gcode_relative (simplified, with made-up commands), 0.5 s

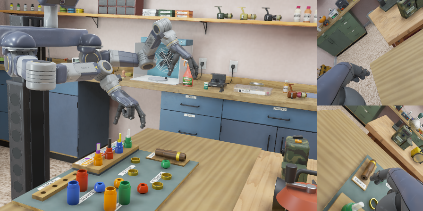R 475 -18 135, 4 -1 -100, 98 18 4, 96, tips 15 -12 123, 23 105 124, 6 106 125, -10 40 66, -21 39 59. L 559 276 316, -1 0 -100, -99 -17 1, 96, tips 15 12 123, 21 -106 124, 4 -106 125, -13 -107 122, -28 -104 102. Base. Camera 1200 -1142 511, -46 86 -22, 88 48 6

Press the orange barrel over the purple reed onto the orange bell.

T1 G91 G1 X32.5 Y-61.8 Z8.4 A0.1 B0.4 C0.0 S63.0
T1 M100 (thumb) -0.5 21.7 1.1
T1 M100 (index) 0.9 -22.1 1.4
T1 M100 (middle) 0.0 -21.0 0.0
T2 G91 G1 X0.0 Y0.4 Z-0.1
